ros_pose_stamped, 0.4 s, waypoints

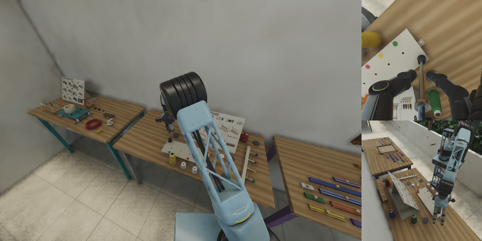R 735 326 140, 0 1 -100, 86 51 0, 21, tips 0 -23 176, 30 124 157, 0 21 178, -30 122 159. Base. Camera 26 206 827, 77 3 -64, 3 -100 0
pose: {position: {x: 0.7352, y: 0.3258, z: 0.1399}, orientation: {x: -0.494, y: -0.869, z: -0.002, w: 0.003}}
gripper: {position: 0.0206}
thumb: {thumb_x: 0.0000, thumb_y: -0.0231, thumb_z: 0.1762}
index: {index_x: 0.0303, index_y: 0.1243, index_z: 0.1571}
middle: {middle_x: 0.0000, middle_y: 0.0208, middle_z: 0.1785}
ring: {ring_x: -0.0303, ring_y: 0.1224, ring_z: 0.1591}
base: {forward: 0.0000, left: 0.0000, turn_left: 0.000}

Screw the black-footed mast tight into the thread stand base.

pose: {position: {x: 0.7344, y: 0.3262, z: 0.1403}, orientation: {x: -0.128, y: -0.992, z: 0.000, w: 0.002}}
thumb: {thumb_x: 0.0000, thumb_y: -0.0231, thumb_z: 0.1763}
index: {index_x: 0.0303, index_y: 0.1238, index_z: 0.1574}
middle: {middle_x: 0.0000, middle_y: 0.0206, middle_z: 0.1785}
ring: {ring_x: -0.0303, ring_y: 0.1247, ring_z: 0.1569}
